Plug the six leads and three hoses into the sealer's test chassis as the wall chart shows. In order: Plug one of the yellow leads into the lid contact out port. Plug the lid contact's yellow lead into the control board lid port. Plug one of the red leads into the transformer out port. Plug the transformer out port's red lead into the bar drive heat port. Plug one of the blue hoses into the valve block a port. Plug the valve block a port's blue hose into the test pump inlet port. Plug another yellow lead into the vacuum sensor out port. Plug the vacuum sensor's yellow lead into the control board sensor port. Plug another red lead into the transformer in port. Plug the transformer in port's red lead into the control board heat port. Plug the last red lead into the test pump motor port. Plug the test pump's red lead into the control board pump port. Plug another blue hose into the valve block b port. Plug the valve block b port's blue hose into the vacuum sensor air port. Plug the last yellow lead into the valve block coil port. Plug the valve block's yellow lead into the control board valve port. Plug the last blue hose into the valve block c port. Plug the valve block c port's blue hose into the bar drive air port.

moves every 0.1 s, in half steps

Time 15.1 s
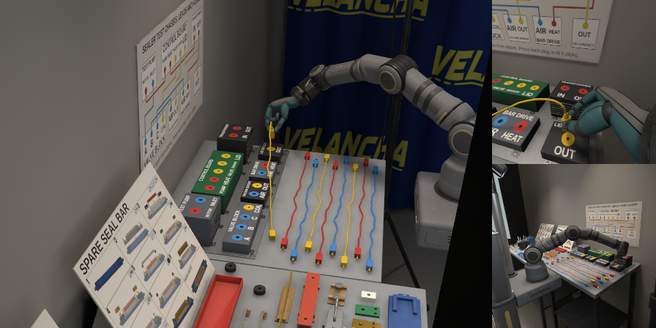C526 R525721748477575439406500535002t513529604i514551605m505538552e605661710

R491540505483502506500
R494530502
R496518501494500502500
R498510501
hold
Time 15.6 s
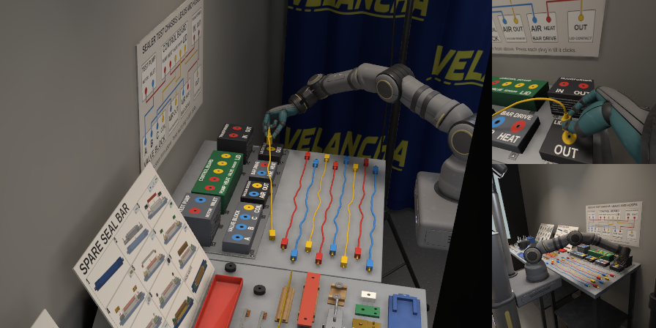C526 R524725749475571434407500536002t513529604i514551605m505538552e605668713

hold
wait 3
R508502504495502504500
R513504506491502505500
R513506506489500506500
R508508504493500504500
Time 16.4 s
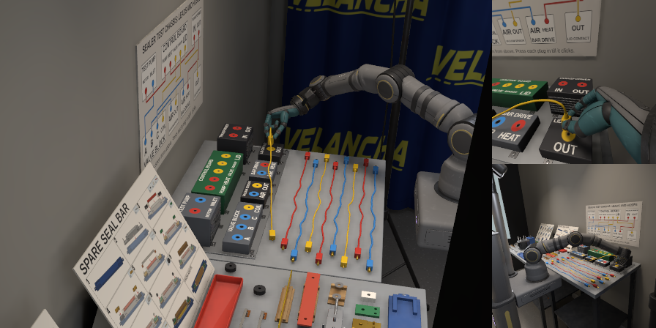C526 R525726750473568432407499536002t513529604i514551605m505538552e606669714

R503510501
R501510502
R500510500
R500508500
R500508500
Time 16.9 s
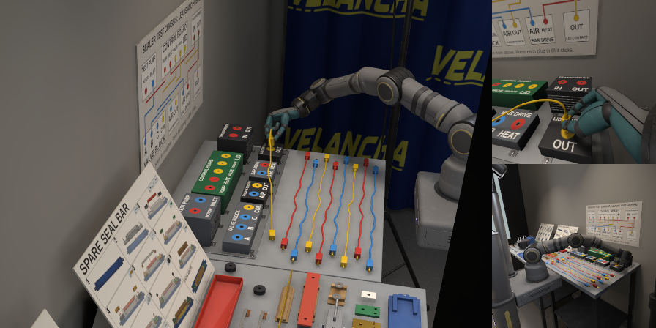C526 R526728750472567431407499536002t514529604i514551605m505538552e606671715

hold
hold
hold
R501510497t503526488i504474487
R503518495t504532483i506469482
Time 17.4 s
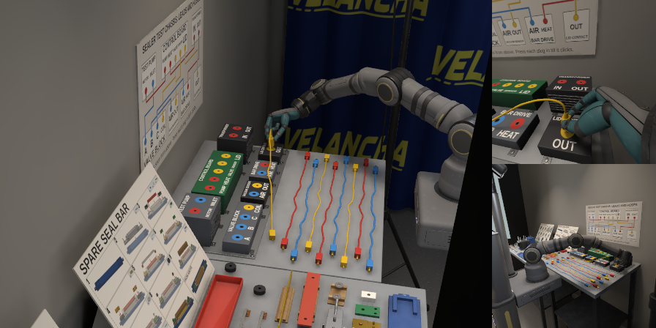C526 R526728750472567431407499536002t515529604i514551605m505538552e606671715

R504524494t504533482i506468481
R504526494
R504526494
R501526496
R500520494t500532482
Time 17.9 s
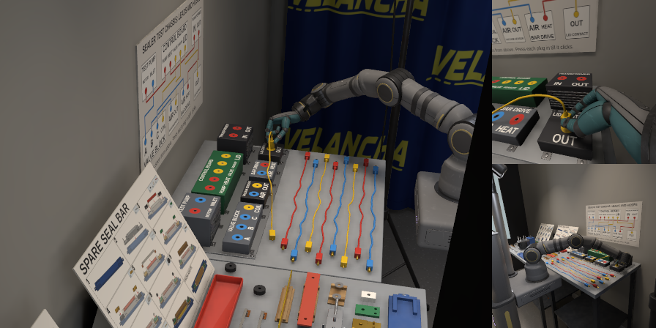C526 R526731750472567431407498536001t518530604i513551605m506538552e606672715

R502514493
hold
R503514495
Rt499531483i507467481
hold
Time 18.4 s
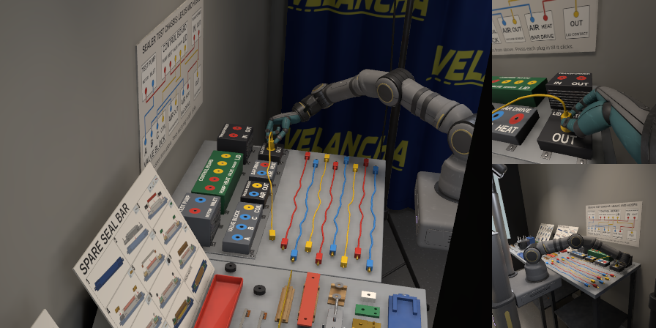C526 R526731750471567431407498536001t518531604i513551605m506538552e606672715

R500514494
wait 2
R499508496t498531483i507466480
R497502499t498524489i505473487
R496500499t499509497i502490497
R496498499t501500500i500501500
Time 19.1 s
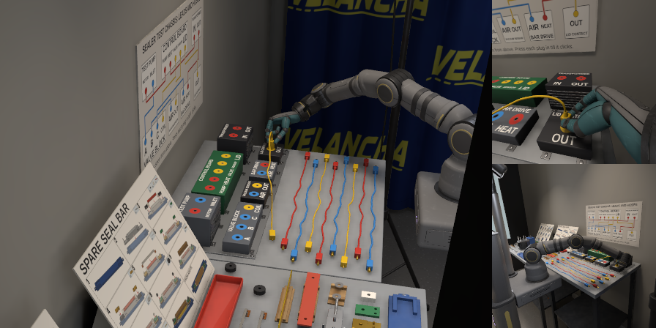C526 R526731750472567431407498536003t517529604i514551605m506538552e606672715

Rt501499500
Rt500499500i499502500
Rt500499499i500502500
Rt499495499i500505500m500500501
Rt497494500i500504500m500500502
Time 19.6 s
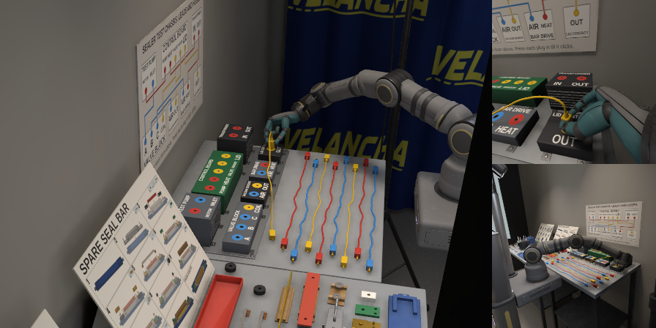C526 R526731750473567431407499536009t517525604i513555605m506538553e606673715

Rt496495500i500502500m500498506
R501498502t497498501m500499507
R502494506t498500500m500499506
R506488511m500500504
R511476522
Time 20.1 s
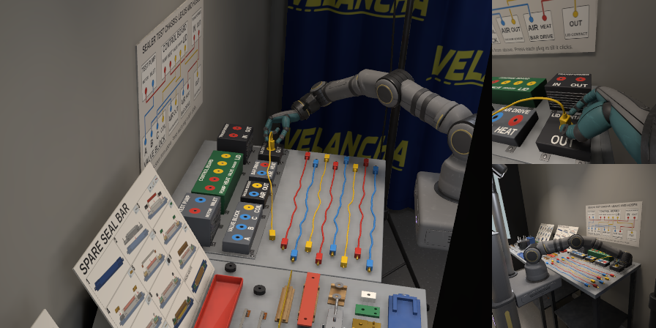C526 R526730751473567431407499536012t513522604i513557605m506536561e606673715

R516460531t499500500m500500502
R521438531
R523418524
R520404498
R515400470
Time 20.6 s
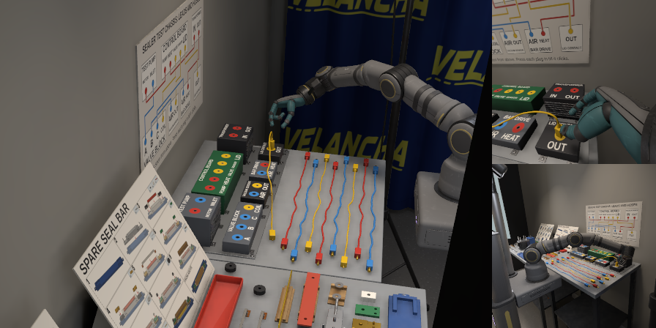C526 R530717755472567431407499536012t513522604i513557605m506536562e608669716

R506412435e513386450
R502432407502498499500e513384437
R497462385e515392430
R496488371501498497500e515406428
R496508363
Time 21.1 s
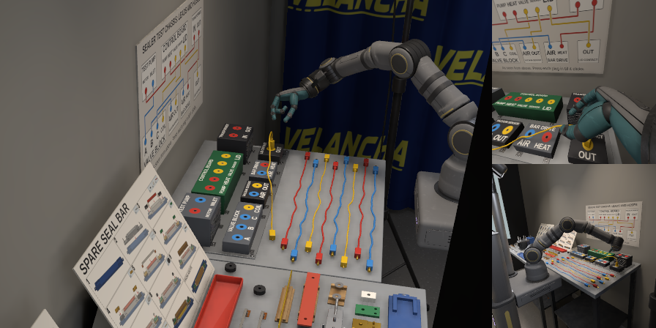C526 R530707736472568432407498536012t513522604i513557605m506536562e611648705

R496520358
R495528354
R494532353501498497500
R494534353
R497534354
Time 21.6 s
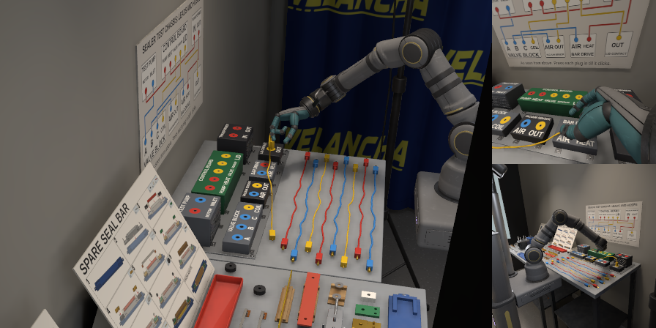C526 R529712709473568432407499536012t513522604i513557605m506536562e613637693

R497534354
R496532356501500497500
R496532356
R496532356
R496532358
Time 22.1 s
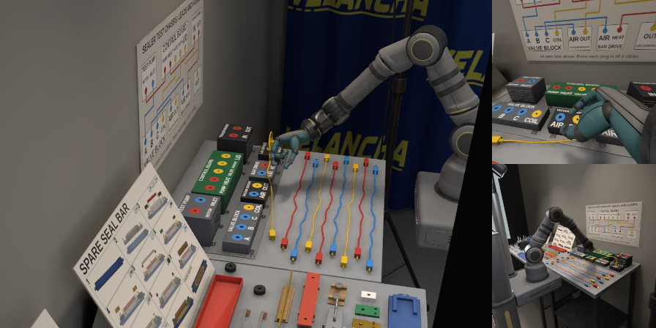C526 R528719682474569432407499536012t513522604i513557605m506536562e615633684

R496534358
R496534358502500499500
R495538361
R494546370
R488554384501500497500
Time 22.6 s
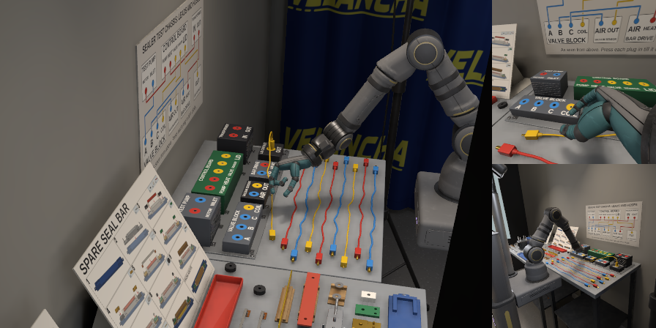C526 R526726656474569433407499536012t513522604i513557605m506536562e612633677

R481558409
R476556438503500497500
R476544466
R479528486
R484514497
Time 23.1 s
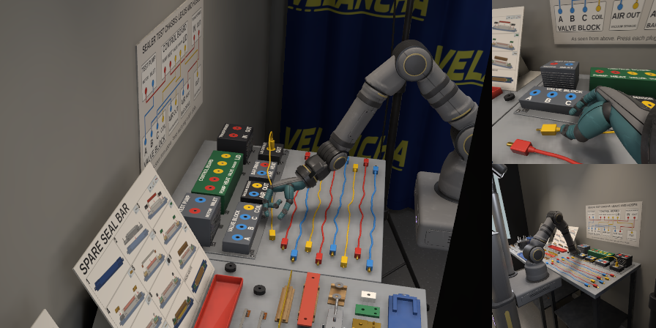C526 R522735645475571434407500535012t513522604i513557605m506536562e603639672

R490506501
hold
hold
R498500501
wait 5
R501498502
hold
R501498504
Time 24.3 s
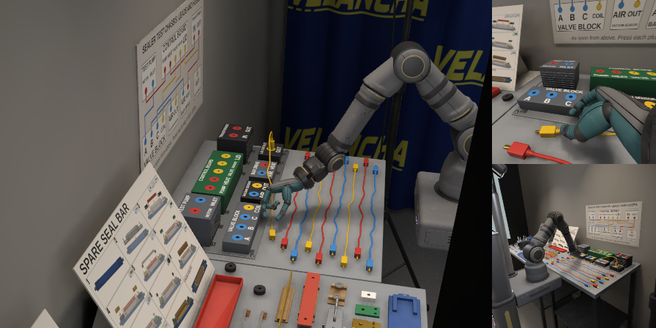C526 R521735645475571434407500536012t513522604i513557605m506536562e602640672

hold
hold
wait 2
R500504494500496500500
R499508484500492500500
R498516469500488500500
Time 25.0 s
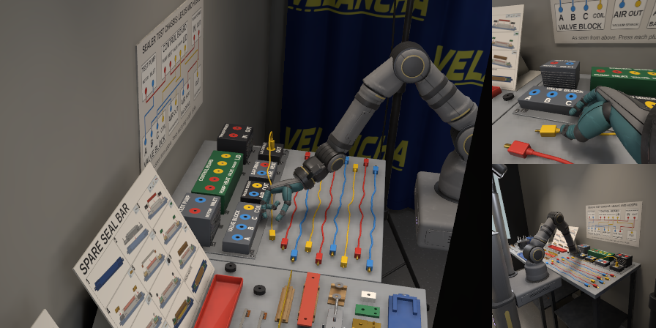C526 R522736645476571433406500534012t513522604i513557605m506536562e602640672

R497524459500484500500
R500530460500486500500
R500534466500490500500
R500530479500494500500
R500524487
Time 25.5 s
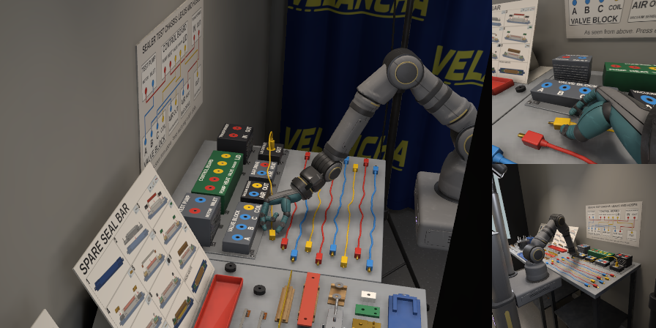C526 R521741638481571432404500527012t513522604i513557605m506536562e598644671

hold
hold
Ri499501500
Rt499502500i499498500
Rt500504500i500496500
hold
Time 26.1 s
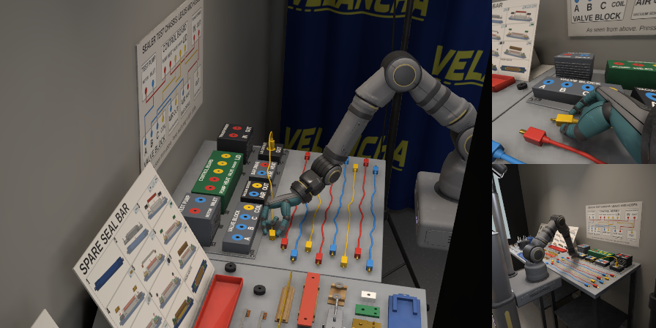C526 R521743637481571432403500526009t513524604i513554605m506536562e597645671

Rt499505500i500495500
Rt499504500i500495500
Rt499504500i500495500
Rt500504498i501495498
Rt500513496i502487495m500500498
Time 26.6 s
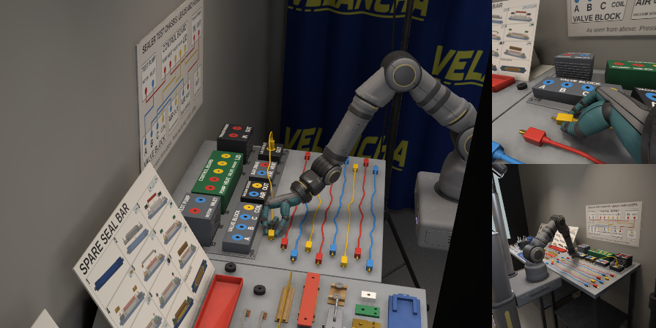C526 R521743637481571432403500526004t514526605i513551606m506536562e597645671

Rt502521492i504480491m500500497
Rt502523491i504479491
Ri504479491m500500497
Rt501522491m500500497
hold
Rm500500497
hold
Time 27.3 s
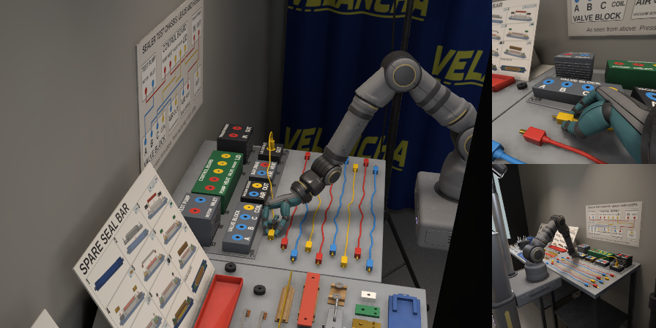C526 R521743637481571432404500526002t514528604i513549605m506536556e597645671

hold
R500494500502500499500i504479490m500500498
R500486500506500498500
R501468502510500499500
R502448508516498497500t501515494i503485494m500501498
R507430523522496497500t500510497i502491497
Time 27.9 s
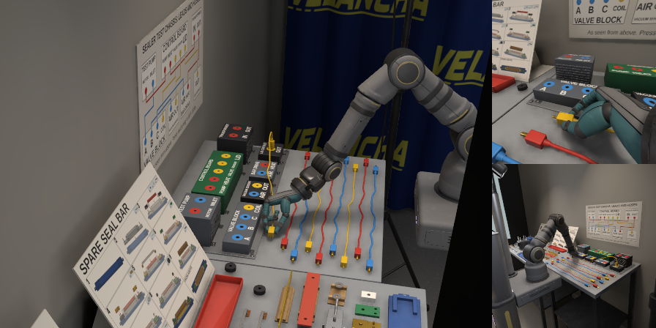C526 R521739637482574435403500526003t514528604i513550605m506537554e600642670

R513420540530496497500
R521424567536496495500
R529432591542494495500t501512496i501489496
R538446612544494494500t501514495i501487495e573454531
R543458627548494493500t502516494i502485494e570462534
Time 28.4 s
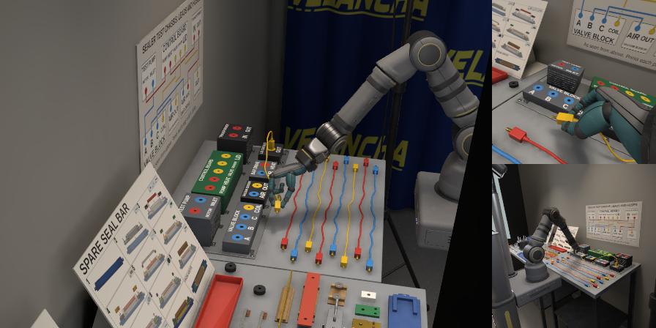C526 R526726650486587452403497523004t513527604i513550605m506537553e612632673

R545466633548494493500t502518493i503483493
R544472637548494493500t502520492i504481491
R545474639548494493500t502522491i503478490
R547474638548494493500i504479490
R545474635548494491500
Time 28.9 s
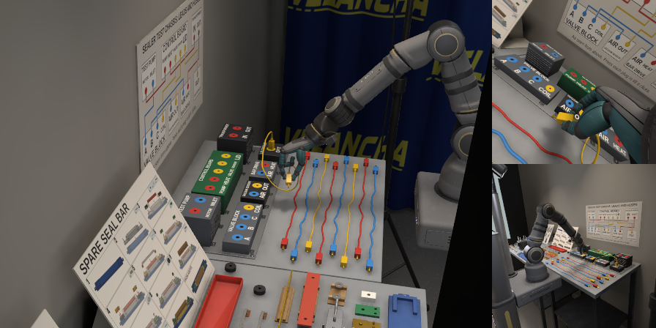C526 R534721676491598481402495517003t514528604i514550605m506537552e623626674

R540476630548494491500
R518476620548494491500
R489478609550494492500
R447478591550494492500e445522453
R412478573550494492500e413540431
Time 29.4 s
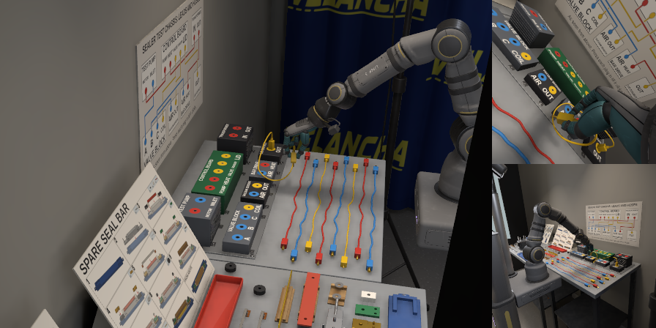C526 R537716699497599511401495512003t514528604i513549605m506537552e624625670

R384476558550494492500e391562411
R368472547551494494500e383586403
R360472541551494494500e381610406
R354472537551492496500e384630422
R357478533551492494500e394640446
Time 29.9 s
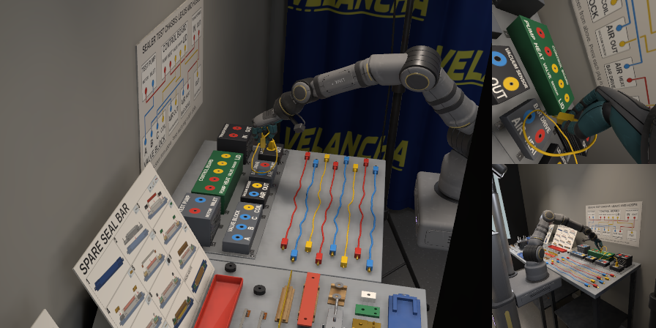C526 R514711711501591541400497508003t514528604i513549605m506537552e603641654

R367486530547492495500e405646474
R386506524542492495500e422642494
R409526519539492496500e439626507
R436544510532492496500
R459552505526494496500
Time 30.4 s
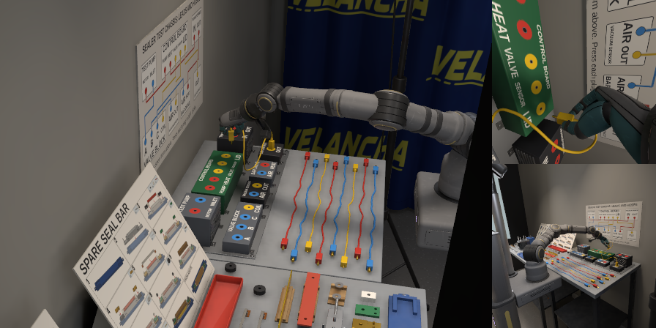C526 R493711716502576564400499503003t514528604i513549605m506537552e588666652

R478546503518496498500
R488534502t502516494i503485494e492542494
R494522502506498500500t501510497i502491497e496530493
R498514501e496520495
Rt500510497
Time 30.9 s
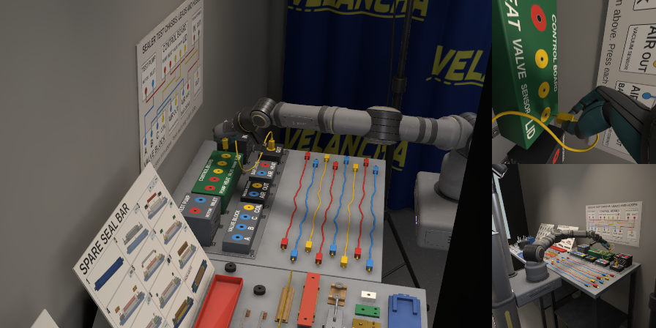C526 R490717717501571571400500502004t514528604i514550605m506537552e586674652

Ri501490497
R501500502
hold
hold
R503498501501500508500
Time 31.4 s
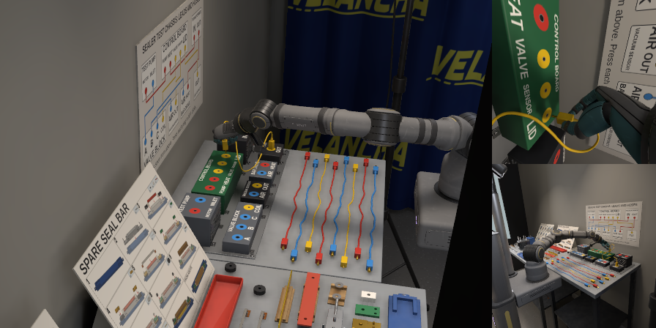C526 R490718717501571571400500501004t514528604i513550605m506537552e586675651

R505498503502500514500
R509498501502500520500
R509498503502500520500
R509500501
hold
